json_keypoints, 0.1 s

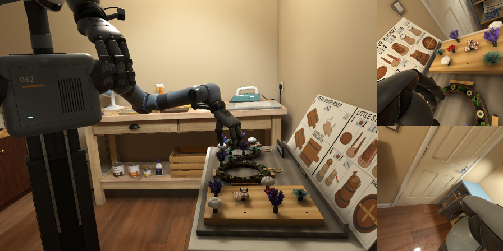R 501 64 430, 0 0 -100, 100 0 0, 96, tips 17 -13 122, 29 106 123, 6 107 125, -18 107 121. L 309 548 142, -1 1 -100, -99 -11 1, 49, tips 17 -14 123, 26 -79 125, 6 -79 124, -13 -40 67. Base. Camera 1076 -143 449, -81 54 -21, 57 82 -7
{"right": {"points": [500.6, 63.9, 549.6, 442.6, 63.9, 429.6, 558.6, 63.9, 429.6], "thumb": [16.8, -12.7, 121.9], "index": [29.1, 106.0, 123.5], "middle": [5.6, 107.0, 124.6], "ring": [-18.0, 106.8, 121.1]}, "left": {"points": [310.8, 546.6, 262.2, 275.3, 544.1, 142.5, 343.7, 552.0, 141.9], "thumb": [16.8, -13.6, 123.4], "index": [26.5, -79.2, 124.8], "middle": [5.6, -78.7, 124.5], "ring": [-13.1, -40.3, 66.8]}, "base": [0.0, 0.0, 0.000]}

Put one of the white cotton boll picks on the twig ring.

{"right": {"points": [501.3, 64.9, 549.0, 443.2, 64.9, 429.0, 559.2, 64.9, 429.0]}, "left": {"points": [345.7, 507.9, 268.0, 307.1, 505.4, 148.4, 381.8, 513.3, 147.7], "thumb": [16.7, -11.2, 123.0], "index": [26.4, -82.6, 124.4], "middle": [5.6, -83.0, 124.4], "ring": [-13.2, -40.3, 67.0]}}
